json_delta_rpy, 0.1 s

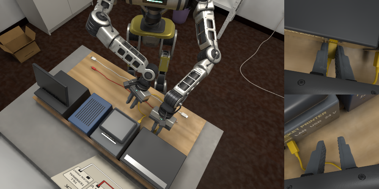R 543 -45 91, 35 -35 -87, -71 -71 0, 23. L 656 91 57, 44 -23 -87, -45 -89 0, 14. Base. Camera 931 31 889, -49 -3 -87, -14 99 5

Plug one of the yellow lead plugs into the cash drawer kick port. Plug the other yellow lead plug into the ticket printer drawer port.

{"left": {"grip": 0.00}}
